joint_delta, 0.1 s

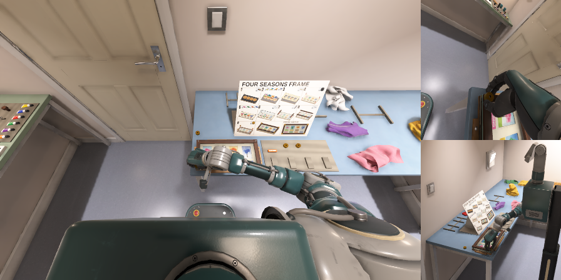R joints 23 34 -70 119 27 -57 9, 324 62 834, 2 0 -100, 43 90 1, 17, tips 16 32 123, 23 63 124, 6 65 124, -10 40 61, -21 39 55. Torso joints 791. Base. Head 0 62. Camera 117 -4 1493, 47 0 -88, 0 -100 0

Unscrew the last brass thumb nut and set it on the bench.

R643513407435790561194485t501517495i499493498m500491497r500500498l500500498 B500500500
